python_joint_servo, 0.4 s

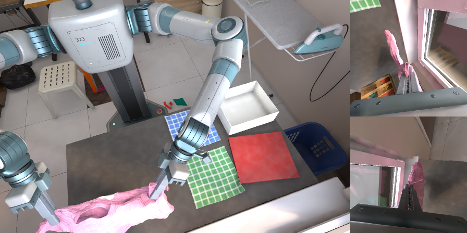R joints 119 33 -120 93 -93 60 -29, 773 -211 395, 50 0 -86, -86 0 -50, 3. L joints 107 34 -116 84 129 -34 113, 776 82 345, 32 -63 -71, 91 1 40, 3. Torso joints 719. Base. Camera 948 153 1048, -53 9 -85, 28 96 -7
right.servo_j([2.085, 0.574, -2.094, 1.625, -1.620, 1.043, -0.504])
right.gripper.move(0.003)
left.servo_j([1.863, 0.586, -2.028, 1.459, 2.248, -0.593, 1.969])
left.gripper.move(0.003)
torso.move(0.719)
base.move(0.000, 0.000, 0.000)

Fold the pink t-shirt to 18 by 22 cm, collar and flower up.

right.servo_j([2.065, 0.615, -2.135, 1.776, -1.739, 1.007, -0.354])
right.gripper.move(0.000)
left.servo_j([1.829, 0.628, -2.064, 1.564, 2.217, -0.517, 1.927])
left.gripper.move(0.000)
torso.move(0.718)
